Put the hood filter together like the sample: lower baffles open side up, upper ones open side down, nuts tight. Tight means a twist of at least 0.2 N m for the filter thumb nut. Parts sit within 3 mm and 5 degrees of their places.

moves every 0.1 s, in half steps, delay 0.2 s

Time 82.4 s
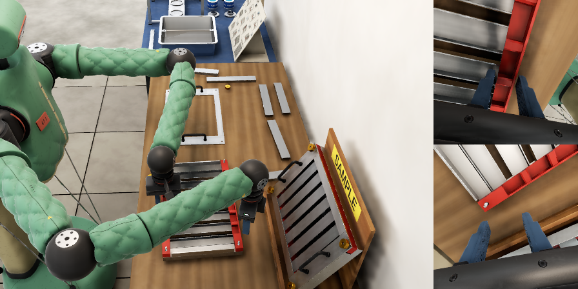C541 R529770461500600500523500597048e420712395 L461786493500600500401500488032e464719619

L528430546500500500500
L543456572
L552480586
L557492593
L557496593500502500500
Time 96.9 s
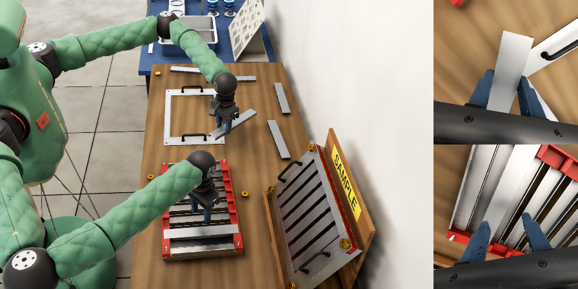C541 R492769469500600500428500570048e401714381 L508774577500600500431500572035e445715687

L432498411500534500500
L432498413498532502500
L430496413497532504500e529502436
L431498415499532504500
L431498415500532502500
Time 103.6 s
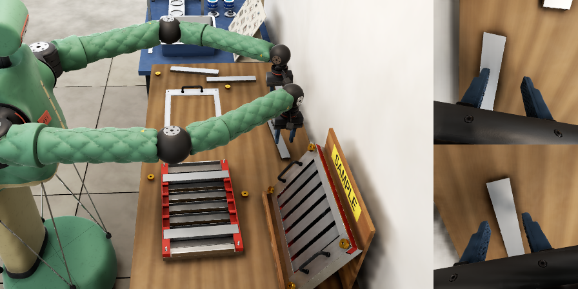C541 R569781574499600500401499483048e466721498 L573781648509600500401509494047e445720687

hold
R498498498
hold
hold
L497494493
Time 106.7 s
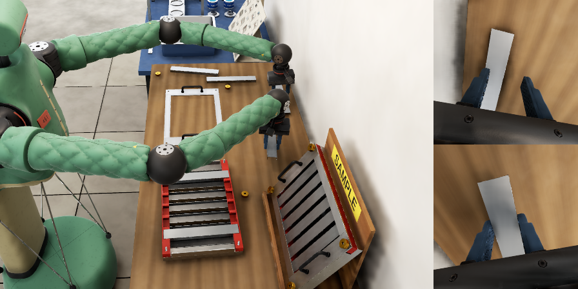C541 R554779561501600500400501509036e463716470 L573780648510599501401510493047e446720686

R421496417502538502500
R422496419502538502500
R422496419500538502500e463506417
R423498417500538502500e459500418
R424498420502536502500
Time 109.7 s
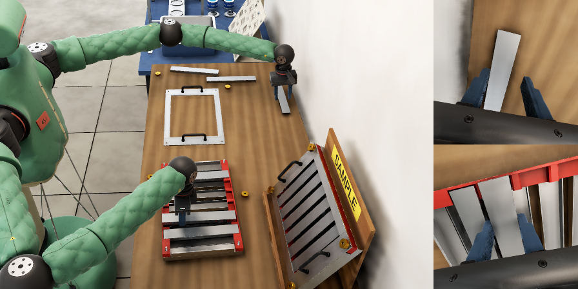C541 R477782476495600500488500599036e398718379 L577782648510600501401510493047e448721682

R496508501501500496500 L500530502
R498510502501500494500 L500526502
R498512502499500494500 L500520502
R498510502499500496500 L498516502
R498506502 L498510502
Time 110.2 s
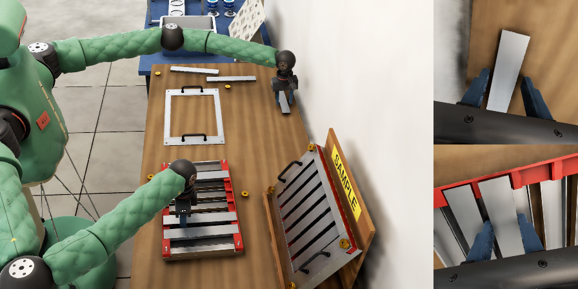C541 R477786476499600500488500599036e397719378 L579790649510600501401510493047e449726680

hold
hold
L498496502500498500480
hold
hold
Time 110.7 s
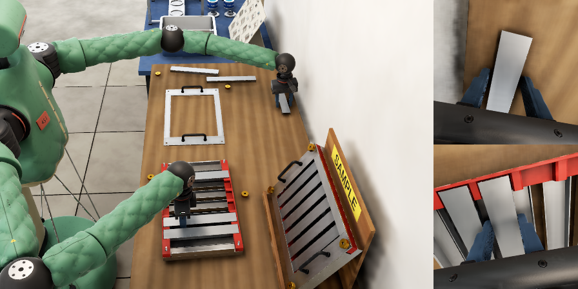C541 R477787476500600500488500599036e397720378 L579792649510600501401510493047e449726679

L496498501
hold
hold
hold
hold
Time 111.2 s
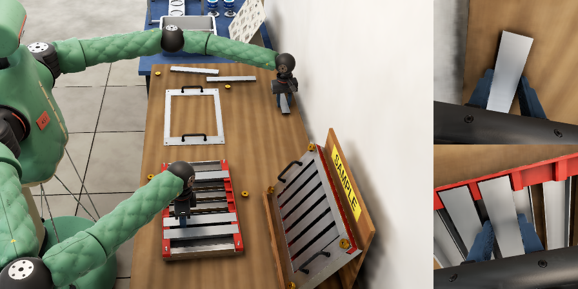C541 R477787476500600500488500599036e397720378 L579792649510600501401510492036e449726679

hold
L497498505
L496500507
R498498502
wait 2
R498498502500500500514
R498498502500500500505
hold
R498498502
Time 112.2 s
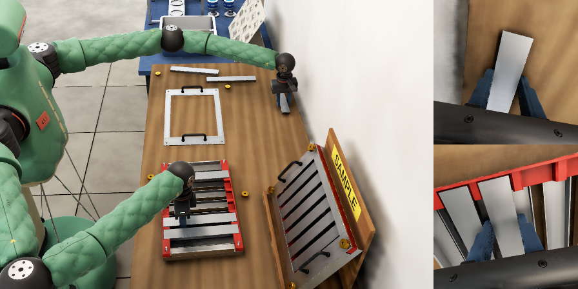C541 R477787476500600500488500599036e397720378 L579792650510600501401510492036e449726680

hold
hold
R498488502 L496490499498502500500
R498472502 L493472495
R499450494500500500495e502482500 L480452480500508500500
R498432481e496474499 L460442457502514500500
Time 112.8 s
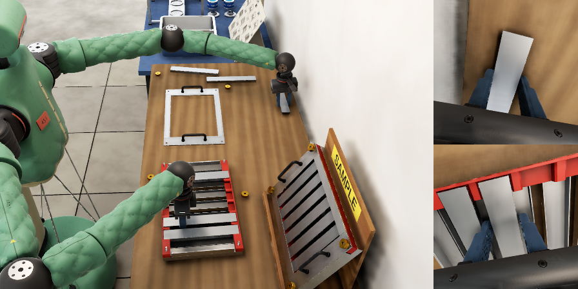C541 R477786476500600500488500599041e397720378 L578791650510600500401510493036e449726680

R498430459500502500500 L445444438502520502500
R501442435 L435458426500524508500
R504460417500502500500 L431468417502528513500
R504480407 L429476415501528515500
R503490405500502500500 L429482415500528512500
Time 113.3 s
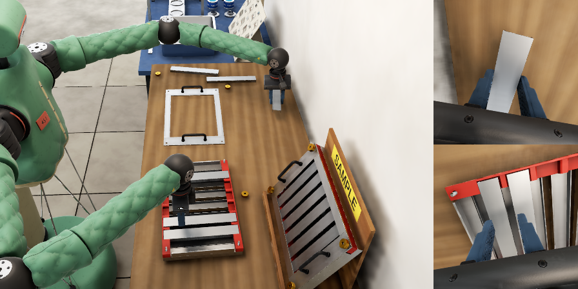C541 R478770462500600500489500599036e387715373 L564778633506600501401506512036e445719686

R503494403498504500500 L429486415498528508500
R502496409e466504487 L429486415499528504500
R501496414498502500500e471502490 L431488415500528502500
R500496427500502500500e479502494 L429492415500528502500
R501498445 L430496413498528502500e510500482
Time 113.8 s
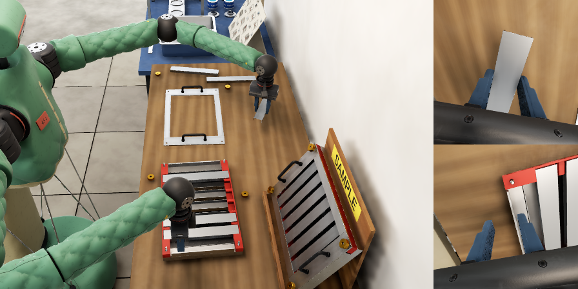C541 R479769440500600500491500600036e375717368 L548775613500600501406500534036e445718687

R502494472 L433494415498528500500
R500496490 L433492415500528500500
L431496417500528500500
L431496417500528502500
L431498415500528502500
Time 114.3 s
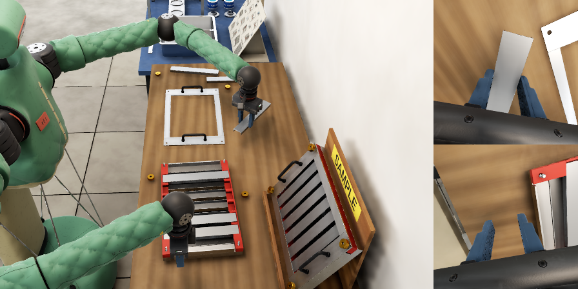C541 R479769429500600501492499600036e369718366 L530774589500600500418500557036e446716685

L431496415500528500500
L431496417498526500500
L433496417498526500500
L429498417500528500500
L429498415500528500500e525500444
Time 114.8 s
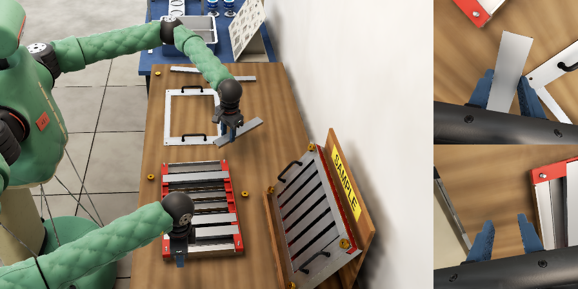C541 R479770429500600500492500600036e369718366 L511774564500600500436500577036e451717676

L429496415500528502500e527496436
L431496415500528500500e525500438
L433498417498528500500
L431498417498528502500
L431496417495528503500
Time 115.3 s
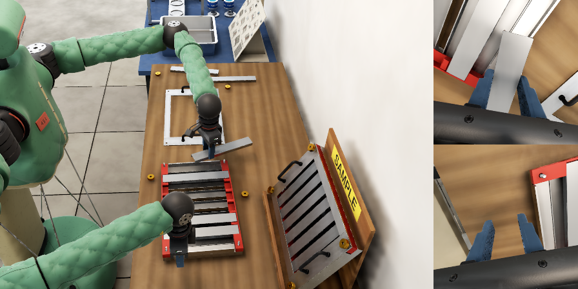C541 R479770429500600500492500600036e369718366 L493774541500600500459500591036e456716663

L431500417495526503500
L434506422496526501500
L438512424496524501500
L452516442496518501500
L467520463495512503500
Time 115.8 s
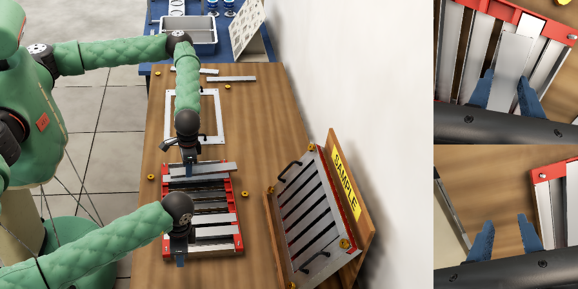C541 R479770429500600500492500600036e369718366 L477776521498600497480502598036e460717649

L483516484496506501500
L493508496
hold
hold
hold
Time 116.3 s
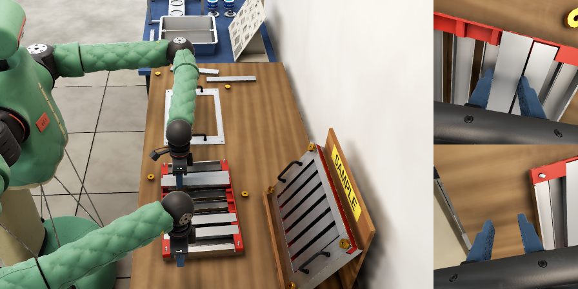C541 R479769430500600500492500600036e369718366 L471780514496600495488505599036e462722643

hold
hold
L500496502
hold
hold
hold
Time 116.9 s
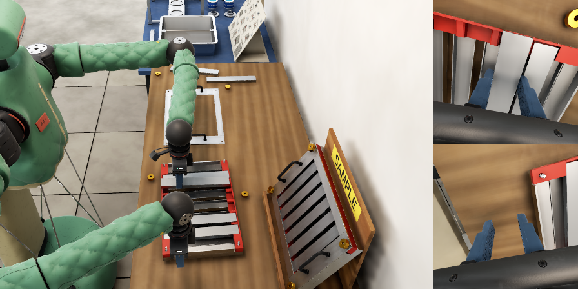C541 R479770429500600500492500600036e369718366 L471780514496600495487505599036e462722642

L502502500504500501500
L509506498508500502500
L511506498508500500500
L508504502
L504504503
L503508505498500498500
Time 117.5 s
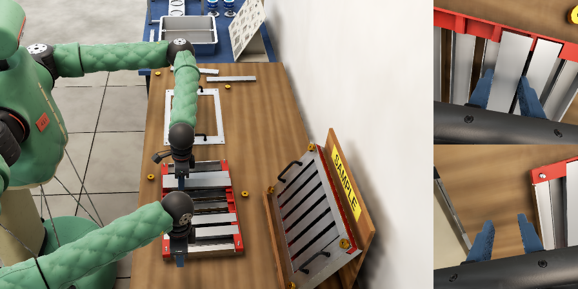C541 R479770429500600500492500600036e369718366 L473781513496600499487500599036e463721639

L502512502499500496500
L502514502501498494500
L500514502501498494500
L499512504
L499508504
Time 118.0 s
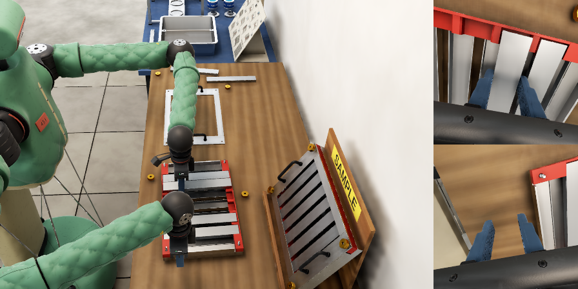C541 R479770430500600500492500600036e369718367 L473785513499600500488500599036e463722639

L499502504500500498500
hold
hold
L500490502497500504500
L498478502494500509500
L496468501494500511500
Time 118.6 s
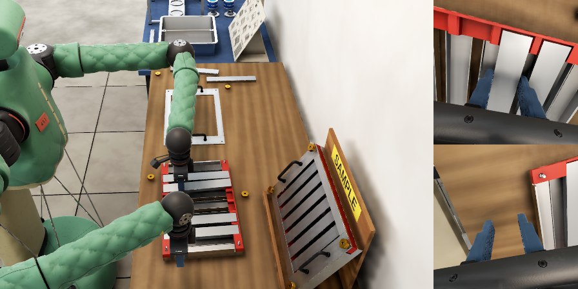C541 R479770430500600500492500600036e369718366 L473786513500600499488501599036e463722639

L494466501494500509500
L487476502495500507500
L483488503497500505500
hold
L495496503
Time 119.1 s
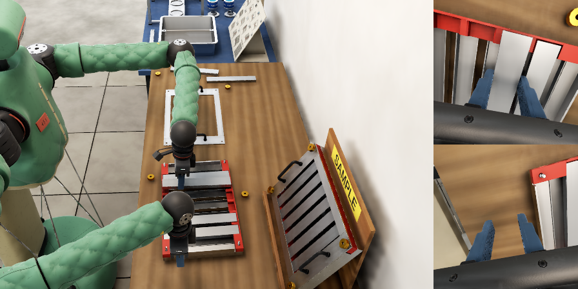C541 R479769430500600500492500600036e369718366 L472780513492599494488505599036e462723642

hold
hold
L502504500504500501500
L508510500508500502500
R498496502 L508510500
L508506502
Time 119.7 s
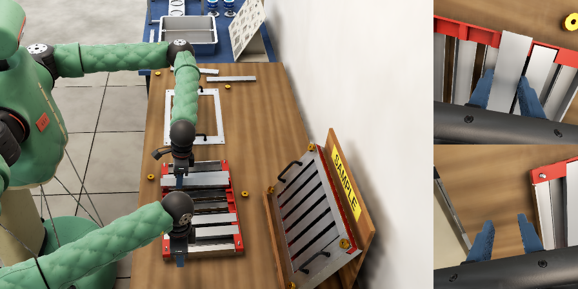C541 R479769430500600500492500600036e369718366 L471780513490599496488503599036e463724640

L504504503500500498500
L500504502501500496500
L496508501501500496500
L496510501501500496500
L497512504501500494500
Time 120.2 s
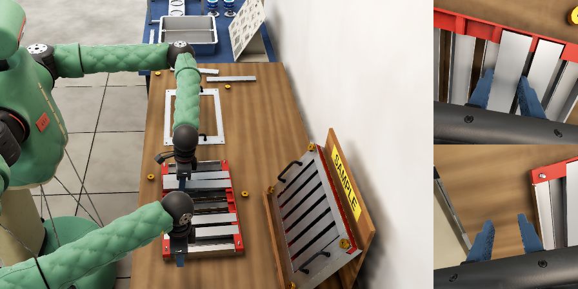C541 R479769430500600500492500600036e369718366 L473783513490600498488501599036e463724640

L497512504
L497508504
hold
hold
L497498504500498500514
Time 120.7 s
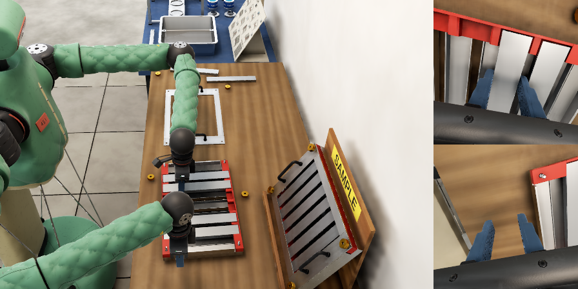C541 R479769429500600500492500600036e369718366 L473786513494600499488501599036e463725639

L497498504500498500504
hold
hold
hold
L498498502
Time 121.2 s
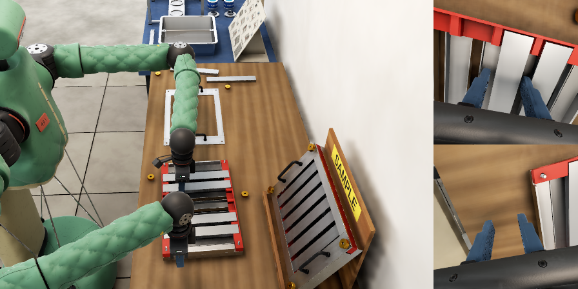C541 R479770429500600500492500600036e369718366 L473786513494600499487501599039e463725640

L498494500
L500478502501500494500
L502460513502500490508
L507460546502500490500
L512470582
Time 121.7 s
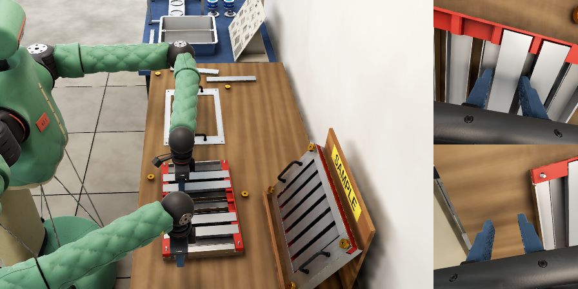C541 R479770430500600500492500600036e369718366 L473784513497600499487500599039e463723640

L516482605
L517492609500502500500e474496589
Re513500505 L517496609
L515496607e468504588
L515494607
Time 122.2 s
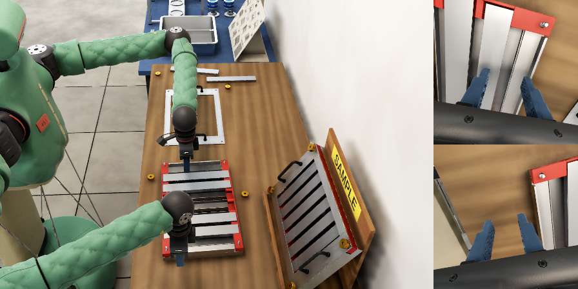C541 R479770430500600500492500600036e369719367 L477779537500600500488500599047e458718659

L513502607
L517496607
L517498611
L515498609500502500500
L515498609e451500572
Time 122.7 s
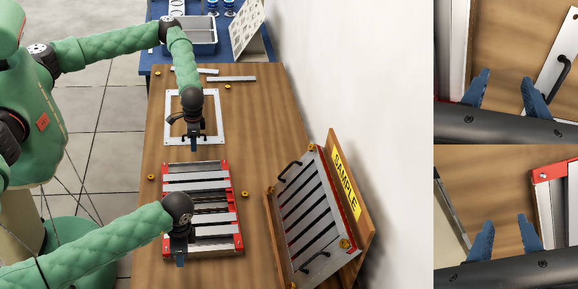C541 R479769430500600500492500600036e369718366 L482779568500600500488500599047e444719689

L515498609
L515496607
L517496609
L517498611
L517498611502502500500e446500555
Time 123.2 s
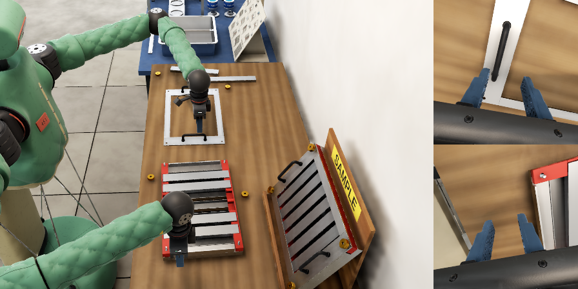C541 R479769430500600500492500600036e369718366 L487779596500600499489501599047e429720709

L515498609
L515496607
L515498607500500500500
L515498607e449504541
L517498611e452498535
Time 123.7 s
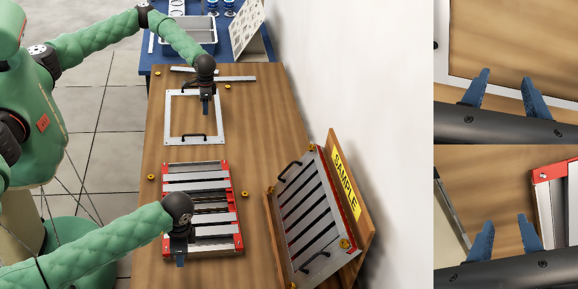C541 R479769430500600500492500600036e369719366 L491779622500600500490500600047e415720722

L517498611
L517500611500502500500
L515498609
L515498607
L517498609e468498518
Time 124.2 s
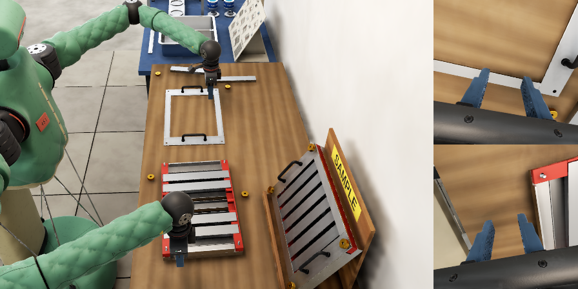C541 R479769430500600500492500600036e369719366 L496779654499600499491501600047e398721734

L517496609
L517496609
L515500609
L514500603
L513500596502502498500
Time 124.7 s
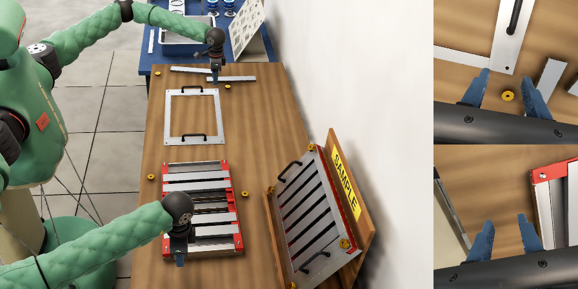C541 R479769430500600500492500600036e369719366 L500779680499600499491501600047e389721739

L510506573
L507510546
L502508523500500500500
L499502506
L498498500
